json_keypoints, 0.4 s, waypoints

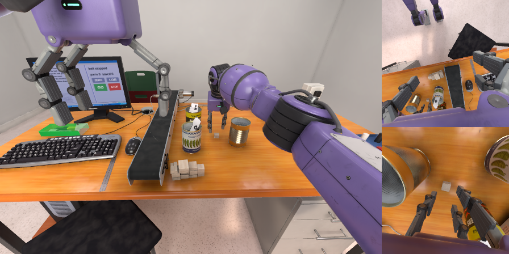R 878 -138 812, 20 -6 -98, 13 99 -4, 46. L 476 108 1064, 0 0 -100, 0 100 0, 128. Camera 249 -2 1172, 86 -2 -51, -2 -100 0
{"right": {"points": [854.4, -130.9, 929.9, 873.9, -171.0, 813.7, 882.6, -105.9, 811.3]}, "left": {"points": [476.1, 108.1, 1184.0, 476.1, 182.0, 1064.0, 476.1, 34.0, 1064.1]}}

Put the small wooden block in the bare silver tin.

{"right": {"points": [854.9, -134.0, 898.4, 874.3, -174.1, 782.2, 883.0, -109.0, 779.8]}, "left": {"points": [476.2, 108.1, 1183.9, 476.2, 182.0, 1063.8, 476.2, 34.0, 1064.0]}}
